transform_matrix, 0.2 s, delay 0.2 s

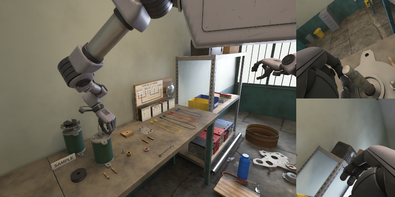R 544 -221 428, 71 29 -65, 60 24 76, 36, tips 15 22 124, 23 73 126, 5 73 125, -11 40 66, -27 38 59. L 218 557 154, 0 0 -100, 22 98 0, 0, tips 15 -36 108, 22 -56 109, 5 -44 72, -11 -40 64, -27 -38 58. Base. Camera -386 118 556, 91 29 -29, 29 -96 -6
right matrix: -0.375 0.600 0.706 0.544 0.927 0.244 0.285 -0.221 -0.001 0.762 -0.648 0.428; gripper: 0.036; thumb: 0.015 0.022 0.124; index: 0.023 0.073 0.126; middle: 0.005 0.073 0.125; ring: -0.011 0.040 0.066; little: -0.027 0.038 0.059
left matrix: -0.975 0.220 0.004 0.218 0.220 0.975 -0.004 0.557 -0.005 -0.003 -1.000 0.154; gripper: 0.000; thumb: 0.015 -0.036 0.108; index: 0.022 -0.056 0.109; middle: 0.005 -0.044 0.072; ring: -0.011 -0.040 0.064; little: -0.027 -0.038 0.058
base: 0.000 0.000 0.000

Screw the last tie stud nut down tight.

right matrix: -0.378 0.600 0.705 0.544 0.926 0.245 0.289 -0.221 0.001 0.762 -0.648 0.428; thumb: 0.015 0.021 0.124; ring: -0.012 0.040 0.065
left matrix: -0.498 0.867 0.000 0.215 0.867 0.498 -0.004 0.556 -0.003 -0.002 -1.000 0.154; thumb: 0.016 -0.039 0.107; index: 0.022 -0.053 0.108; middle: 0.005 -0.044 0.069; ring: -0.011 -0.041 0.061; little: -0.027 -0.038 0.056
